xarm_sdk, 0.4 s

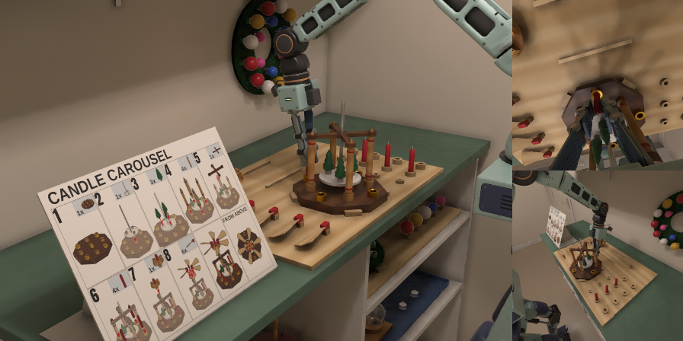R 551 37 97, -20 1 -98, -1 -100 0, 20. Base. Camera -272 1395 649, 55 -76 -35, -81 -59 0
arm.set_servo_cartesian([551.3, 37.1, 97.1, -179.7, 11.8, -0.5])
arm.set_gripper_position(121)
base.move(0.0, 0.0, 0.0)

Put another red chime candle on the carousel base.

arm.set_servo_cartesian([559.3, 37.3, 104.0, -179.7, 11.8, -0.5])
arm.set_gripper_position(196)
base.move(-0.1, 0.0, 0.0)
